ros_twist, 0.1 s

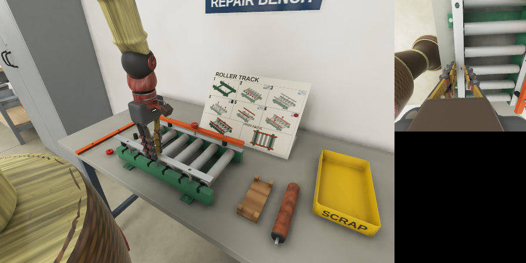R 402 198 123, 0 0 -100, 97 23 0, 22. Camera 174 -271 498, 56 64 -52, 74 -67 -3

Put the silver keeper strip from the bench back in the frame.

twist: {linear: {x: -0.003, y: -0.001, z: -0.027}, angular: {x: 0.00, y: 0.00, z: 0.00}}
gripper: {position: 0.014}
